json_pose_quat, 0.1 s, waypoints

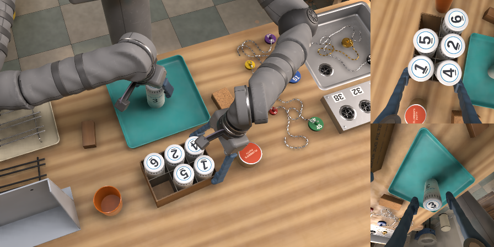R 348 8 109, -24 18 -95, -59 -81 -1, 76. L 568 96 70, 5 -32 -95, -99 -16 0, 118. Camera 844 -71 979, -38 14 -91, 27 96 3
{"right": {"position": [0.348, 0.008, 0.109], "rotation": [0.051, -0.940, 0.306, 0.146], "gripper": 0.076}, "left": {"position": [0.568, 0.096, 0.070], "rotation": [0.104, 0.750, -0.641, 0.124], "gripper": 0.118}}

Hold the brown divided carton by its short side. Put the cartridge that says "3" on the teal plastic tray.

{"right": {"position": [0.348, 0.007, 0.131], "rotation": [0.053, -0.940, 0.303, 0.145]}, "left": {"position": [0.567, 0.096, 0.070], "rotation": [0.105, 0.752, -0.640, 0.121], "gripper": 0.124}}
